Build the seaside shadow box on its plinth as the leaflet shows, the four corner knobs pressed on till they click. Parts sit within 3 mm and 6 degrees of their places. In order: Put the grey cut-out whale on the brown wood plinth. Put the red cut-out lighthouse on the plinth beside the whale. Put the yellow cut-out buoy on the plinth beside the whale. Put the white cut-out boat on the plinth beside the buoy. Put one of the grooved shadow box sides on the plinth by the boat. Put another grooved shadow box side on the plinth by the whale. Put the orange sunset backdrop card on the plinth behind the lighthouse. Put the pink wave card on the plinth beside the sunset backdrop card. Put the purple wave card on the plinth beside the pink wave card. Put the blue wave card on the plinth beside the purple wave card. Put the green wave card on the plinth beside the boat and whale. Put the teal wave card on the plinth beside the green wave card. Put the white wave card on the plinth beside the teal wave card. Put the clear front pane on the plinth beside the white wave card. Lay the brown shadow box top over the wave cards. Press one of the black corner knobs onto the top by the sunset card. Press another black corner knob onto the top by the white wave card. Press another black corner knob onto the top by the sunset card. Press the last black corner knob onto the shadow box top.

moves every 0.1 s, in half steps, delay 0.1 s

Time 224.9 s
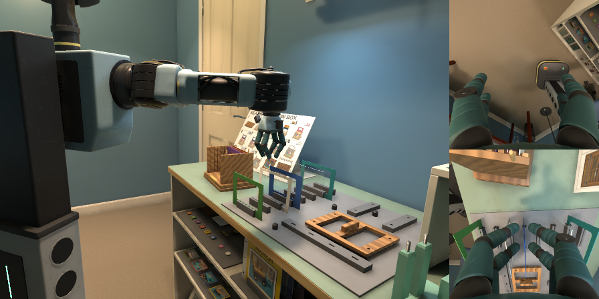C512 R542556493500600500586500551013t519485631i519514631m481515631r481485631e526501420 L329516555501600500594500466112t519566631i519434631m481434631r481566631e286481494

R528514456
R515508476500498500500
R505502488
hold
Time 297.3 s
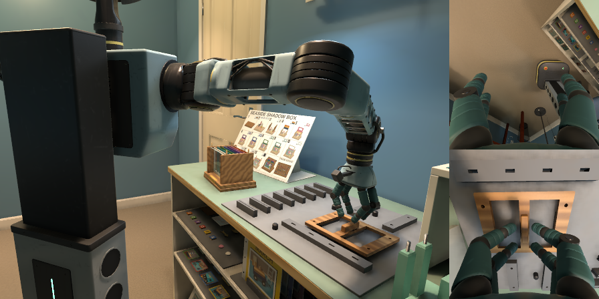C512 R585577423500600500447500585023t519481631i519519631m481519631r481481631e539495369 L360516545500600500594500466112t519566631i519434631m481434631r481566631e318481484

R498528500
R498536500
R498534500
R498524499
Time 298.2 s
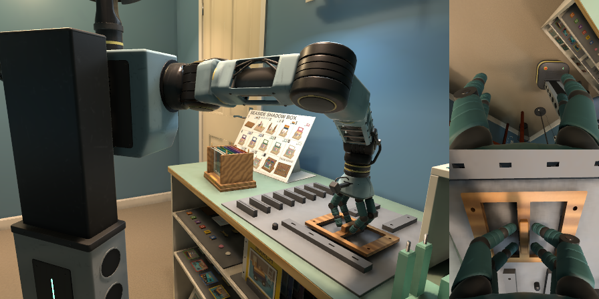C512 R585584423500600500447500585023t519481631i519519631m481519631r481481631e541495371 L360516545500600500594500466112t519566631i519434631m481434631r481566631e318481484

R500500500t500505500i500495500m500496500
Rt500505500i500495500m500496500r500506500
Rt500505500i500495500m500496500r500506500
Rt500501500i500499500m500499500r500502499
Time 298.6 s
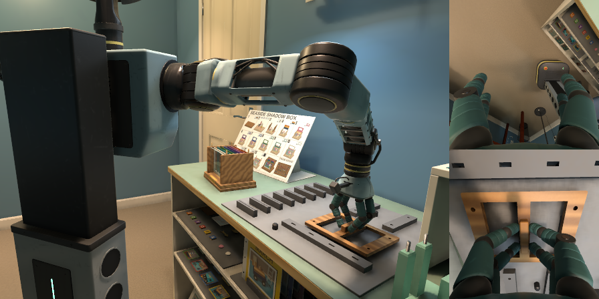C512 R585584423500600500447500585012t519487631i519514631m481515631r481487632e541495371 L360516545500600500594500466112t519566631i519434631m481434631r481566631e318481484

Rt500504498i500493497m500493497r500508496
Rt500508496i500486494m500487494r500514493
Rt500510495i500483492m500484493r500517492
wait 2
R498494499
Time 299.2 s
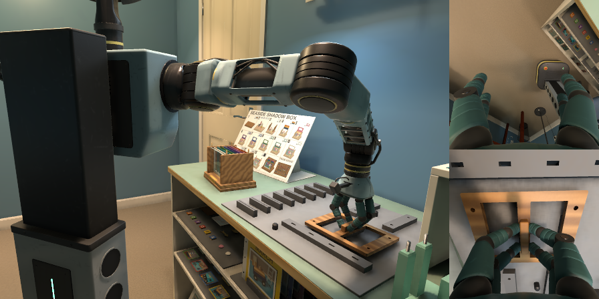C512 R585585424500600500447500585009t519488630i519513631m481513631r481488631e541495371 L360516545500600500594500466112t519566631i519434631m481434631r481566631e318481484

R495490503
R487480514
R478470526
R462456545500502500500
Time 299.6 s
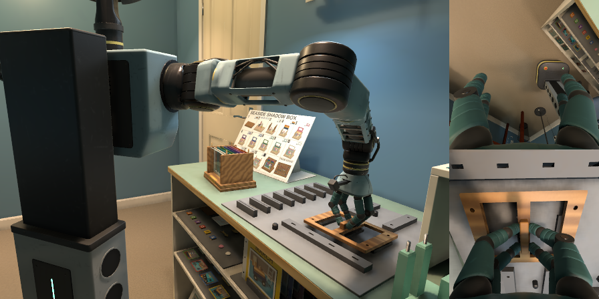C512 R584583425500600500447500585009t519488630i519513631m481513631r481488631e541495371 L361516545500600500594500466112t519566631i519434631m481434631r481566631e318481484

R448448564e503500503
R434444582500504500500e512506514
R425444595500504500500e520510524
R422444600500506502500
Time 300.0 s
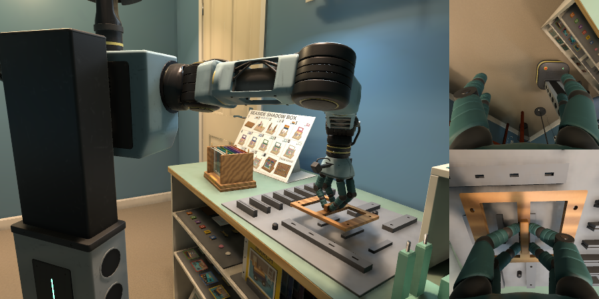C512 R573573439501600500449501586009t519488630i519513631m481513631r481488631e542495373 L360516545500600500594500466112t519566631i519434631m481434631r481566631e318481484

R418446603500506502500
R418448603500506502500
R418448603
R418448603502504501500
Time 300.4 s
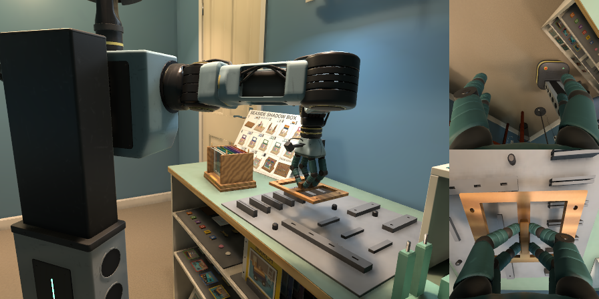C512 R561565454501600499452501588009t519488630i519513631m481513631r481488631e547496379 L360516545500600500594500466112t519566631i519434631m481434631r481566631e318481484

R418448603502504501500
R418448603500506502500
R418448603500506500500
R418448603500506500500
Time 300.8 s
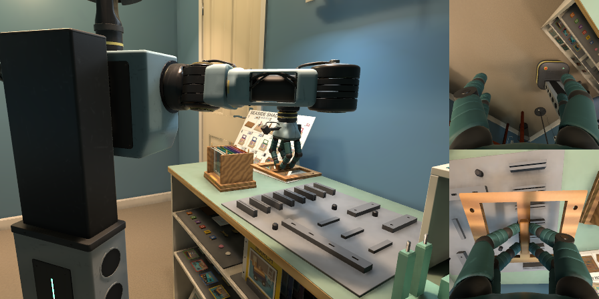C512 R547556472500600499454501589009t519488630i519513631m481513631r481488631e554499394 L360516545500600500594500466112t519566631i519434631m481434631r481566631e318481484

R416448603e517502628
R416452603502504501500e506498632
R415458606502504501500e496494635
R415466606502506500500e484496634
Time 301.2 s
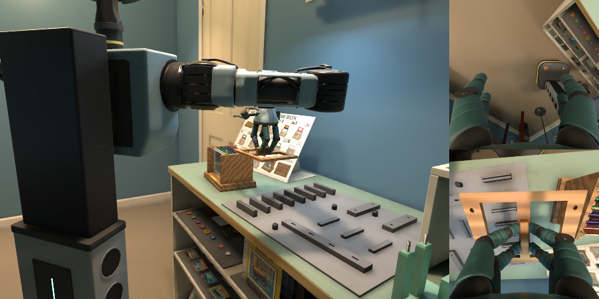C512 R532547493500600499457501590009t519488630i519513631m481513631r481488631e557500422 L360516545500600500594500466112t519566631i519434631m481434631r481566631e318481484

R415470608502506500500e472494635
R413472608502506500500e458490630
R413476608502506501500e449490626
R416478603e442488613
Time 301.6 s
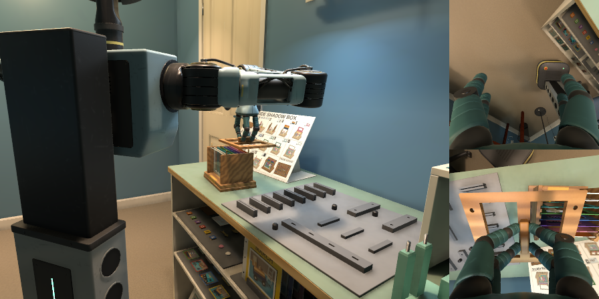C512 R517542512500600499461501592009t519488630i519513631m481513631r481488631e551498445 L360516545500600500594500466112t519566631i519434631m481434631r481566631e318481484

R425480597502504501500
R439484579
R453486561504504499500
R472492536
